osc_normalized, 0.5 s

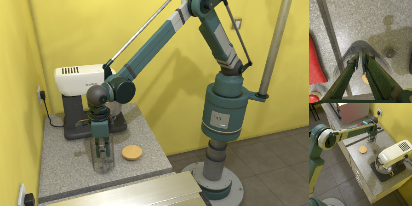R 938 -363 944, -2 -2 -100, -81 -59 3, 12. Camera 1607 200 1680, -79 -38 -48, -44 90 3

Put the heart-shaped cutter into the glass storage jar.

[-0.012, -0.018, 0.218, 0.000, 0.000, 0.000, 0.85]
